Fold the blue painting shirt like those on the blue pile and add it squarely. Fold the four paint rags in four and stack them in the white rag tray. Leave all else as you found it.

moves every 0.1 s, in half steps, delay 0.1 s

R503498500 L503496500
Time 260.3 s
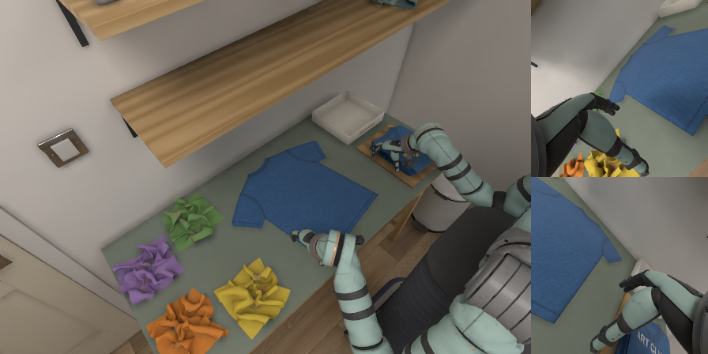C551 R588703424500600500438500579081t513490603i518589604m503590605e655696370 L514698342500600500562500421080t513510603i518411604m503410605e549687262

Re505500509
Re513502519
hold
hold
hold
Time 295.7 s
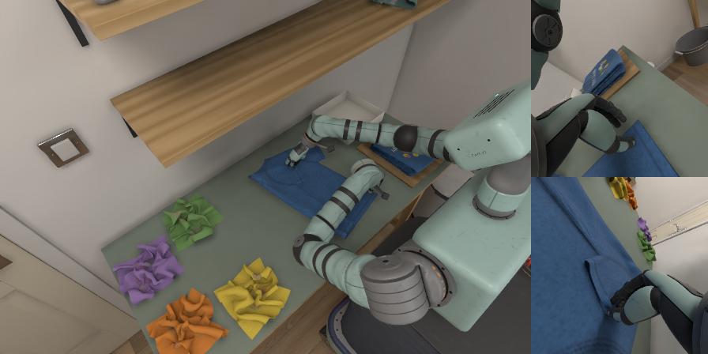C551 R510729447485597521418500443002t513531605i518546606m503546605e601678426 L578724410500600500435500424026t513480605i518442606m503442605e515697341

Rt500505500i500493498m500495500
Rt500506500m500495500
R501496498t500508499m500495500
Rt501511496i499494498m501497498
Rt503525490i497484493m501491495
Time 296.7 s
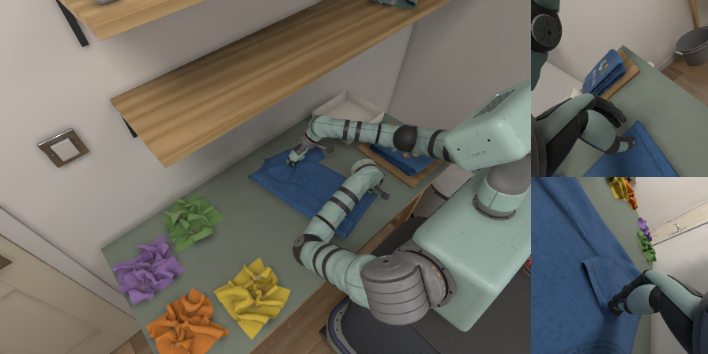C551 R510729447485597521418500443000t512544603i518539604m504537604e601678425 L578724410500600500435500424026t513480605i518442606m503442605e514697341

R501494496
R500490494
R500484494
R498478493
R496476492m501495497
R496480492
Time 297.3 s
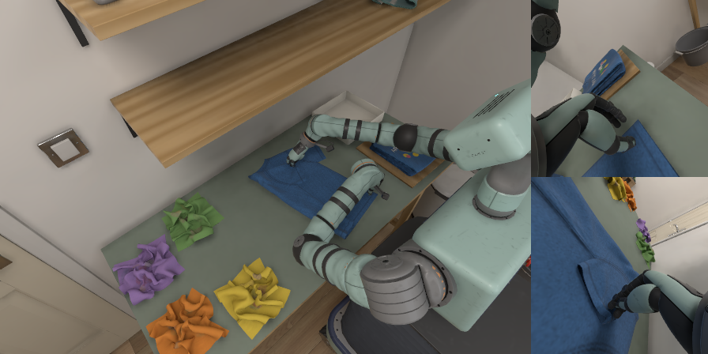C551 R509726446485597521418500443000t511547602i518537604m504532601e601677426 L578724410500600500435500424026t513480605i518442606m503442605e514697341

R500486494t507527482
Rt502490503i500504502m499510504
Ri500505501
Rt501490503i500504500
Ri500500499m499509504
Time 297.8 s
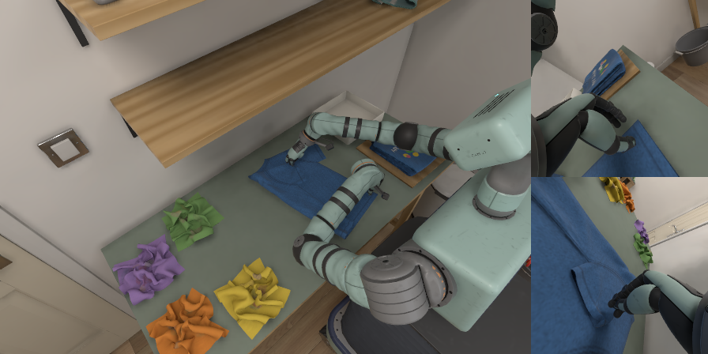C551 R509724445485597521418500443000t511544602i518542605m504533601e601677426 L578724410500600500435500424026t513480605i518442606m503442605e515697341

Rt500492502i501501499
Rm498509505
Rt499492502i501501500
Ri501502500
Rt498492502
Ri501502501
Ri502502501m497508505
Rt497493501
hold
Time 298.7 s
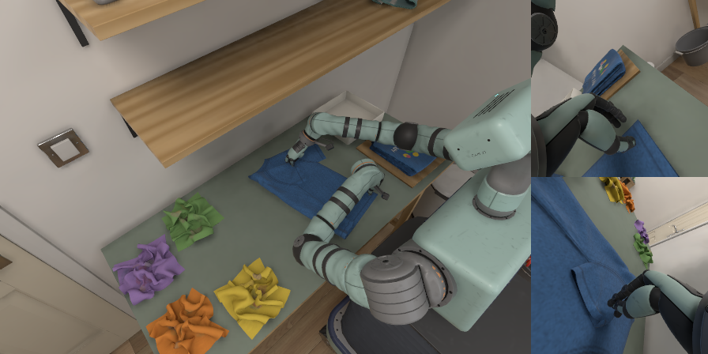C551 R509724445485597521418500443000t512544601i521541605m504534601e601677426 L578724410500600500435500424026t513480605i518442606m503442605e514697341

hold
Rt497494501i501501500
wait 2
Rt496495501m497507504
hold
R500498497498502499500t496491503i501505502m497511505
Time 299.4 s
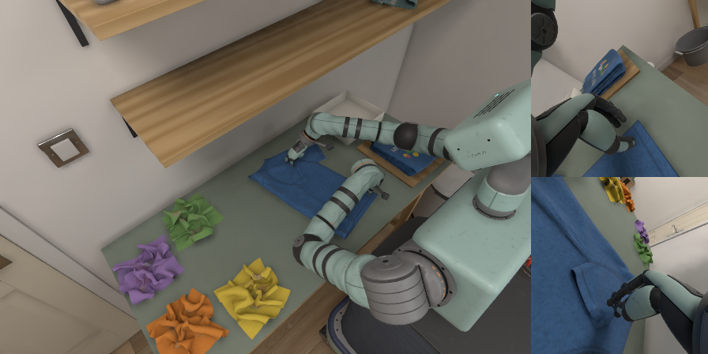C551 R509724445485597521418500443000t512543600i521541605m504534601e601677426 L578724410500600500435500424026t513480605i518442606m503442605e515697341

R498498499497504500500t496481503i502512503m497518505
Rt495474503i502519502m497522505
R500498500497502500500t496476502i500515501m498518503
R497498500496504502500t499487501i498511499m499511501
Rt501495501i497505499m501506500
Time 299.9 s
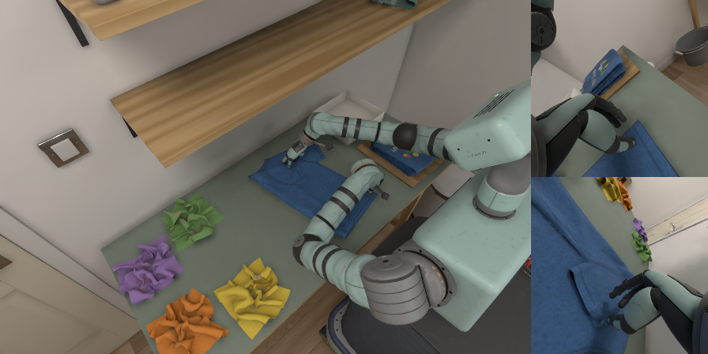C551 R508725445485597519416498446027t508518603i522559607m500557606e600677426 L578724410500600500435500424026t513480605i518442606m503442605e515697341

R498498499497504500500t502499500i498501498
R498498499497504500500t502501500i498500499m502501499
R500500497t502501500
R501504498i499500500m501500500
R503508500t501501501
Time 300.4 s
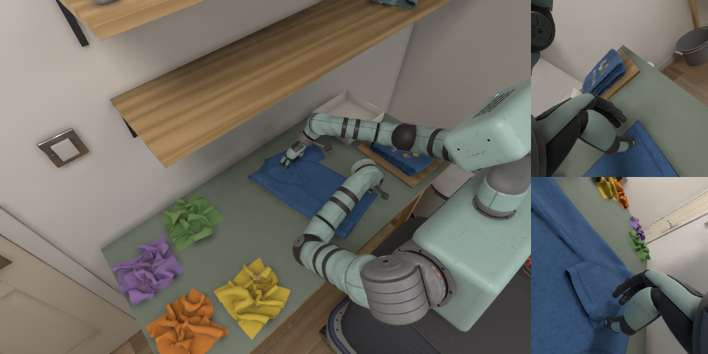C551 R507726446485597517415497447029t511518604i519561606m502560605e599677425 L578724410500600500435500424026t513480605i518442606m503442605e515697341

R503510497i499499499
R503512497t501501501i499499500
R503512497
R503508497t502500500i499500500m501500500
R503506497t501500500
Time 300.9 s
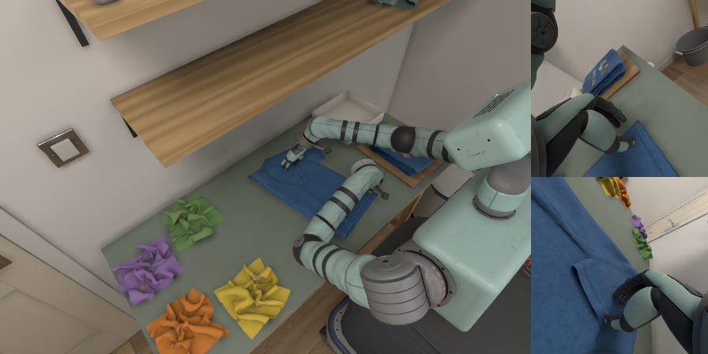C551 R508729446486597517415497447028t512519605i518560606m503560605e599678424 L578724410500600500435500424026t513480605i518442606m503442605e515697341

hold
hold
R500500497t501502500i500498500m500497500
R498498496t501505500i500495500m500495500
R500498494i500495500m500495500
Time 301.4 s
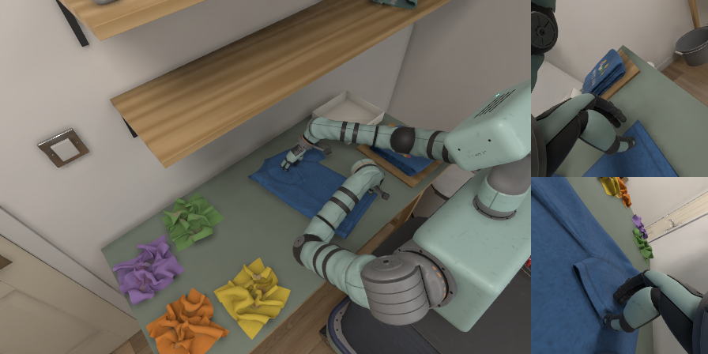C551 R507730445485597517415497447025t512520605i518558605m504557606e598678423 L578724410500600500435500424026t513480605i518442606m503442605e515697341

Rt501505500i500495500m500494500
R500498494t501505500i500494500m500494500
Rt500505500i500494500m500494500
R501500496t500506500i500494500m500494500
R500500494t500506500i500493500m500494500
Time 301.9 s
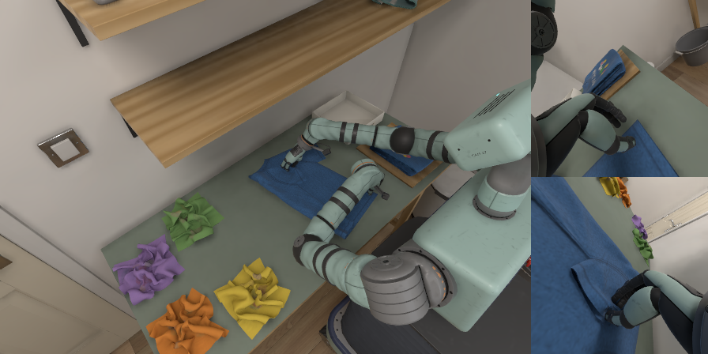C551 R507730445485597517415497447012t512526605i517552606m504549606e598678423 L578724410500600500435500424026t513480605i518442606m503442605e514697341

Rt501507499i500492499m500494499
R501500496t501507499i500492499m500494499
Rt501507499i500491498m500494499
Rm500495500
Rt500505500i500493498m500495500
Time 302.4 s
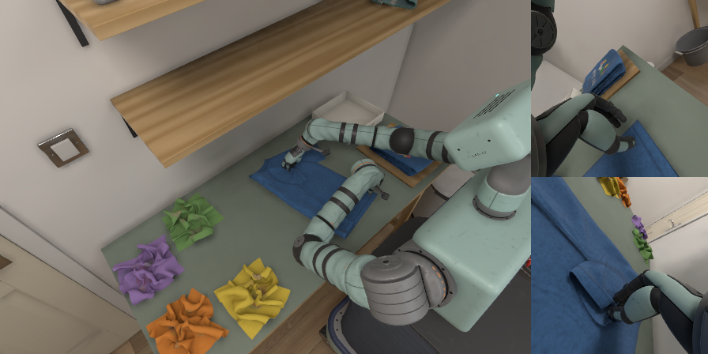C551 R506730444485597517415497447000t513531605i518544606m503542606e597678423 L578724410500600500435500424026t513480605i518442606m503442605e514697341

Rt501508497i500494498m500497498
Rt502523490i498485493m501492495
Rt505534481i497477487m501487492
Rt505537479i496475486m501486492
Rt505536479i496477487
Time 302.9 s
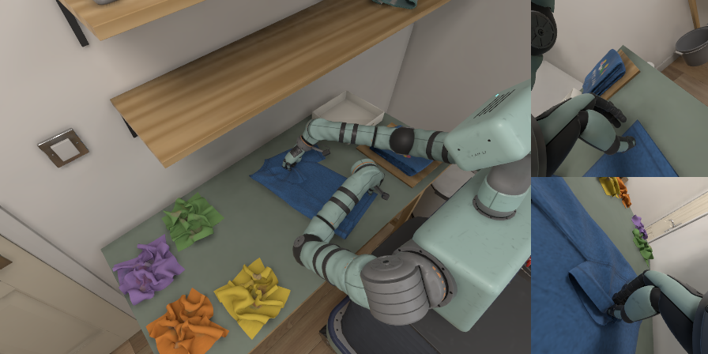C551 R506730444485597517415497447000t513533605i518541605m504541606e598678423 L578724410500600500435500424026t513480605i518442606m503442605e515697341

Ri496477486
hold
R501498498
R500492497
R500486494
R498476493
R496470492
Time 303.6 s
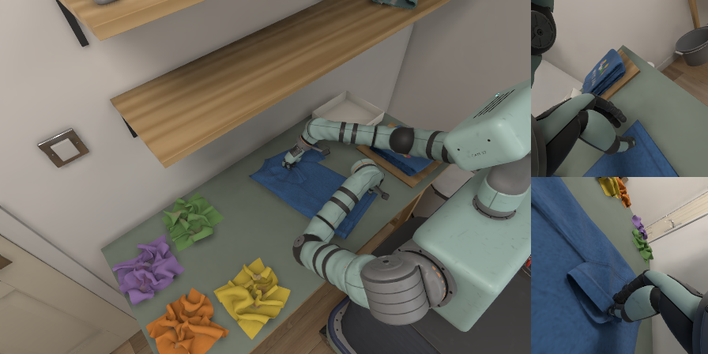C551 R506728444486597517415497447000t513533605i518541605m503540606e598677424 L578724410500600500435500424026t513480605i518442606m503442605e514697341

R498474493
R500480494
R500488494
R501494496
hold
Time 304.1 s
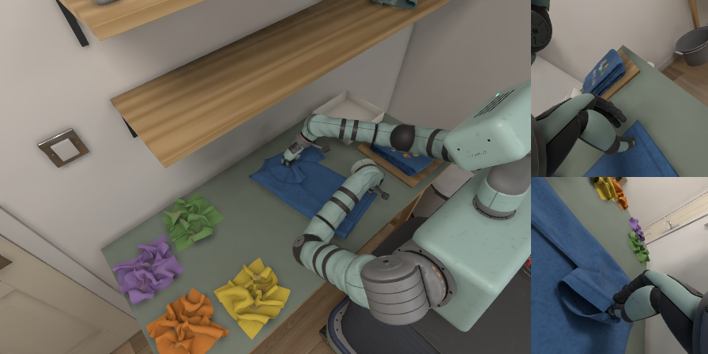C551 R505724443486597517415497447000t513533605i518541605m503540606e598676424 L578724410500600500435500424026t513480605i518442606m503442605e515697341

hold
hold
R498490493
R493484489503500503500
R490478484506500502500
R488474480507500501500
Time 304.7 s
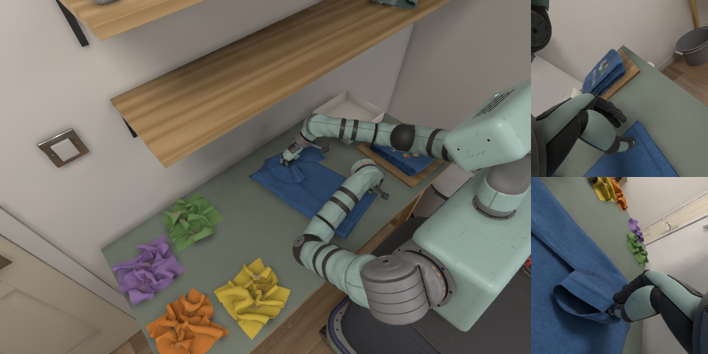C551 R503721441484597519415497447000t513533605i518541605m503540606e598676425 L578724410500600500435500424026t513480605i518442606m503442605e514697341

R485472477507500501500
R482470475509500502500
R479470472509500502500
R480474470507500504500
R480476470507502504500
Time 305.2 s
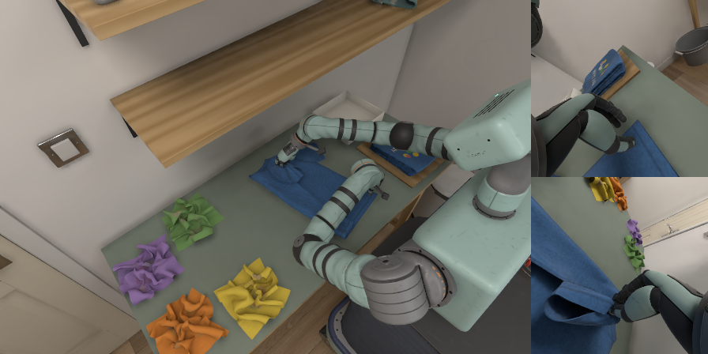C551 R498714434483595527415499447000t513534604i518541605m503540606e596674424 L578724410500600500435500424026t513480605i518442606m503442605e515697341

R478478471507502504500
R478480471507502504500
R479480469509502505500
R477482468509502505500
R477484468507502504500
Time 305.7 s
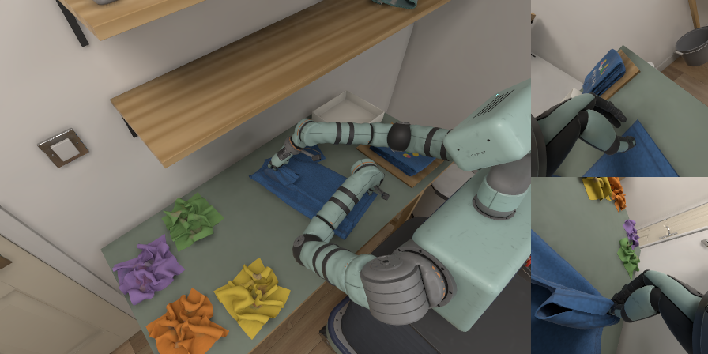C551 R491710427480592534414500449000t513534604i518541605m503540606e592672422 L578724410500600500435500424026t513480605i518442606m503442605e515697341

R477486468506502505500e481488489
R479488472505502504500e481490489
R485490480505502504500
R492494485
R500498494
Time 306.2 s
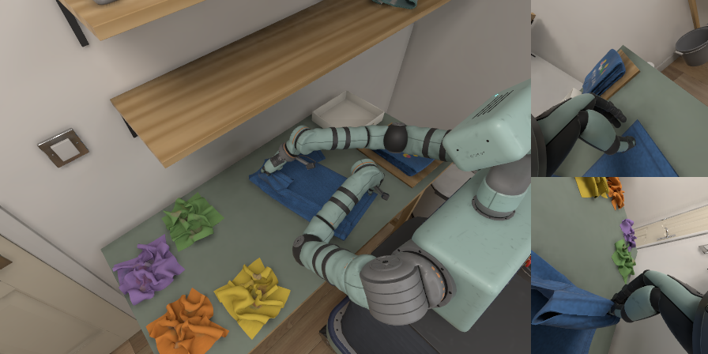C551 R486708421477589539413499451000t513534604i518541605m503540606e588671419 L578724410500600500435500424026t513480605i518442606m503442605e514697341

R509500505498500499500
R517504514497498497500
R520506520495498496500
R522508524495498496500
R522512524494498498500
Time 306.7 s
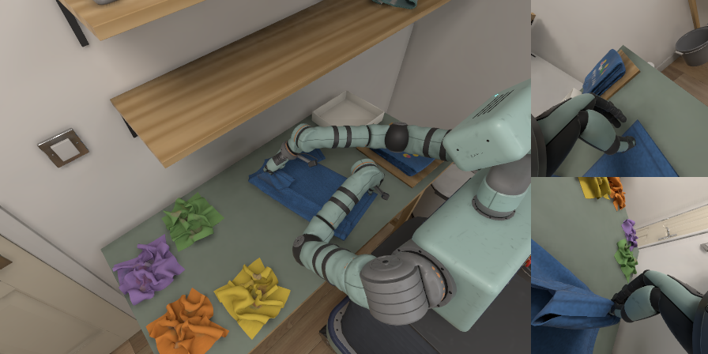C551 R490710425479591536414500449000t513534604i518541605m503540606e591671421 L578724410500600500435500424026t513480605i518442606m503442605e514697341

R523514522493498496500
R522516521493498496500
R519516521495498496500
R520516520495498496500
R519520518495500496500
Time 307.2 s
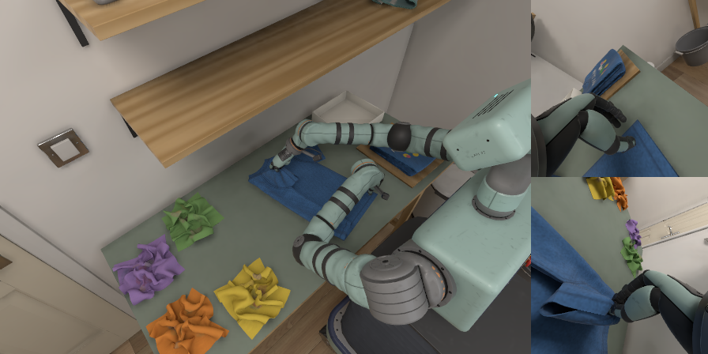C551 R495715431482594530415500448000t513534604i518541605m503540606e594673423 L578724410500600500435500424026t513480605i518442606m503442605e514697341

R517522517497500497500
R518524515497500497500
R517524514496500499500
R515524513496500499500
R512522510497500497500
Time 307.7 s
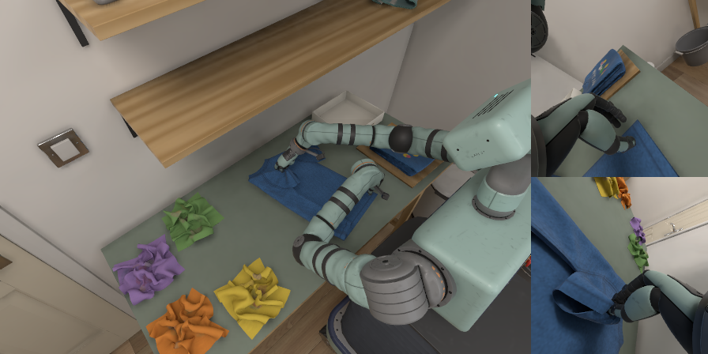C551 R499723436484595526415500447000t513534604i518541605m503540606e596676423 L578724410500600500435500424026t513480605i518442606m503442605e514697341

R508516506
R506512505498500499500
hold
R503498497
hold
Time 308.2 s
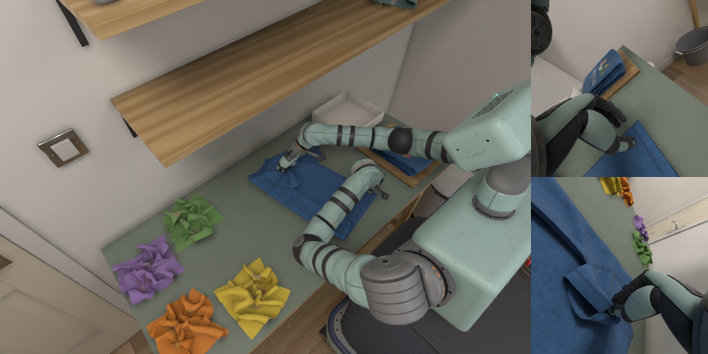C551 R501726437485596525415500447000t513534604i518541605m503540606e596677422 L578724410500600500435500424026t513480605i518442606m503442605e514697341

hold
R501498496
R500500494
R498502493
R498504493
R498502493
R500500494
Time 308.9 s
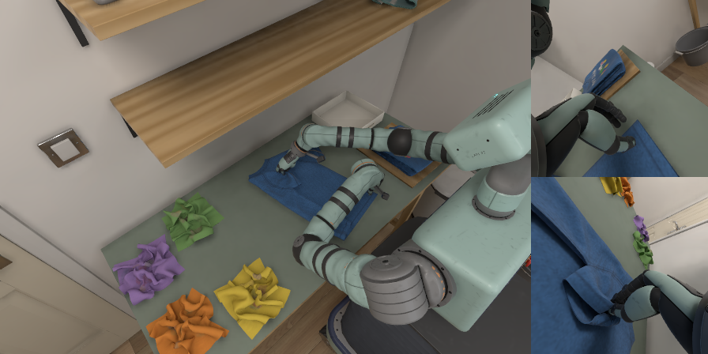C551 R500727436485596524415500447000t513534604i518541605m503540606e595678421 L578724410500600500435500424026t513480605i518442606m503442605e514697341

R500498497
hold
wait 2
Rt504531482i497480488m501490493
R503494497t502515493i499494496m500501497
Rt500494499i499511500m500511499
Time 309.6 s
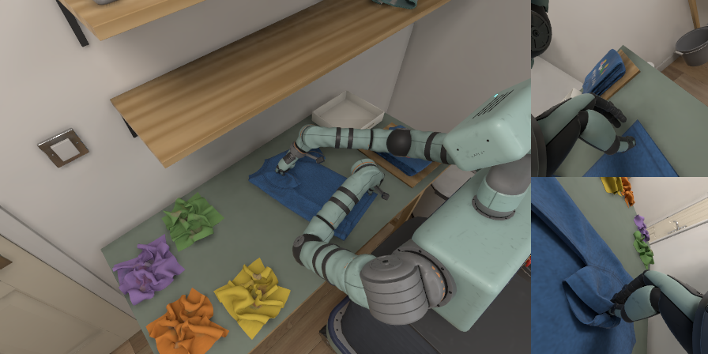C551 R499728436485596525415500447000t513534604i518541605m504541606e595678421 L578724410500600500435500424026t513480605i518442606m503442605e514697341

R501494498t500486500i500517501m500514500
R501492498t500483501i499517500m500516500
Rt500488501i499511500
R503494497t500496500i500503499m500505500
R503494497
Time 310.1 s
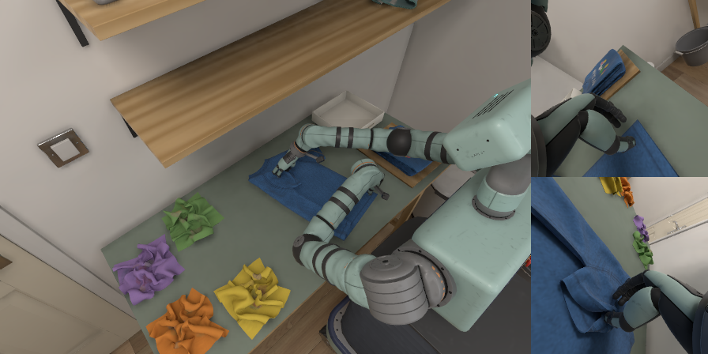C551 R499727436485596524415500447027t512520604i517560605m503559605e595677421 L578724410500600500435500424026t513480605i518442606m503442605e514697341

Ri500499500
hold
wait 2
R503496500
hold
hold
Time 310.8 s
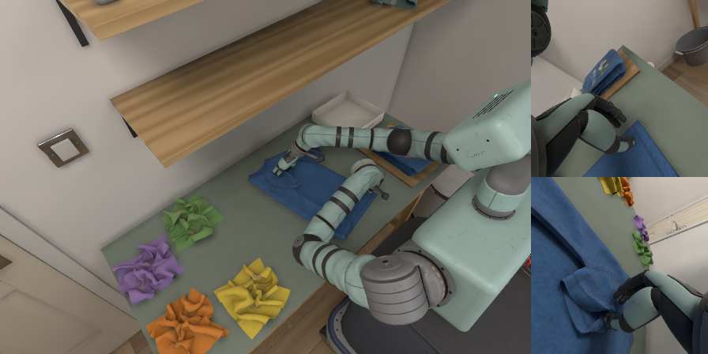C551 R499727436485596525415500447026t513520604i518559605m503559605e595677421 L578724410500600500435500424026t513480605i518442606m503442605e514697341

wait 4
R506486502
R512476507
R518466515
R523464522
R528472529
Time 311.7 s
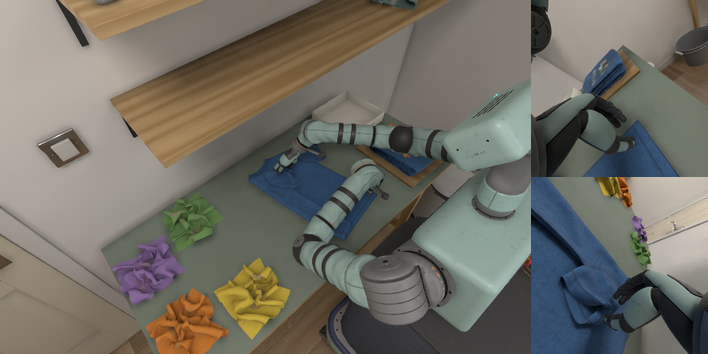C551 R502722439485596525415500447026t513520604i518559605m503559605e598676425 L578724410500600500435500424026t513480605i518442606m503442605e514697341

R533482535
R536490538
R539494541499500502500
R541494545
R542494546498500499500
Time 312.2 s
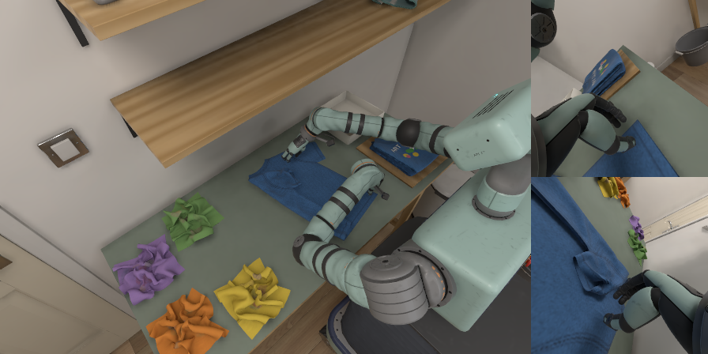C551 R511719450484596524415499447026t513520604i518559605m503559605e606676430 L578724410500600500435500424026t513480605i518442606m503442605e514697341

R544494547498500499500
R544496547
R541496545499500502500
R539498543
R538504542497500500500
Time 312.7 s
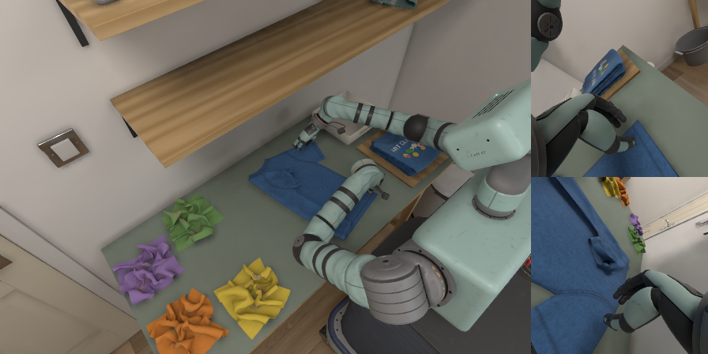C551 R522718464484596522415498447026t513520604i518559605m503559605e612675434 L578724410500600500435500424026t513480605i518442606m503442605e514697341

R538512539
R536518535
R531518531500500500500
R523514522
R515510513498502499500
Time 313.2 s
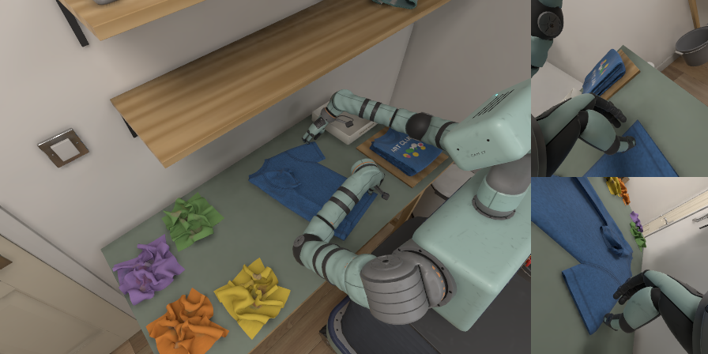C551 R532723475483596520415497447026t513520604i518559605m503559605e613675434 L578724410500600500435500424026t513480605i518442606m503442605e514697341

R509504505
R503498500500500500500
hold
hold
hold
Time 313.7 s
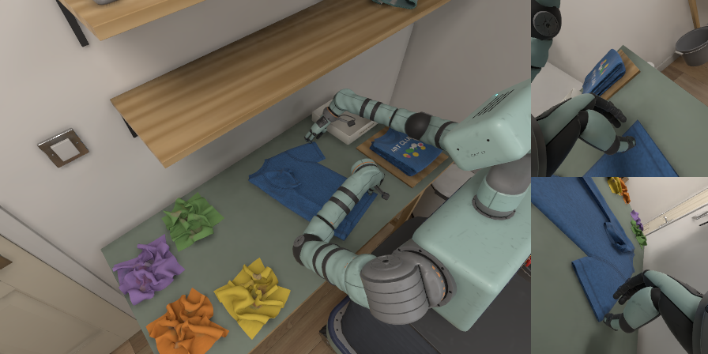C551 R533724477484597520415496448026t513520604i518559605m503559605e612674434 L578724410500600500435500424026t513480605i518442606m503442605e514697341

hold
hold
R498494496
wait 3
R501498496 L500500497
R502502494 L500504497
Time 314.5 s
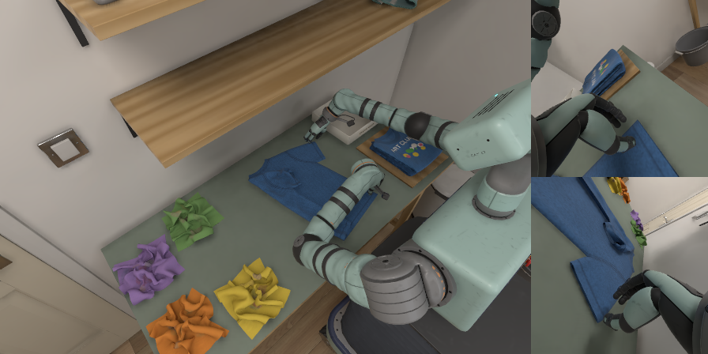C551 R533724477484597520415496448026t513520604i518559605m503559605e612674434 L578725410500600500435500424026t513480605i518442606m503442605e514697341

R501506493 L500508497
R500510494 L500512497
R500512494 L498514496
R501512493 L498514496
R501512493 L498514496
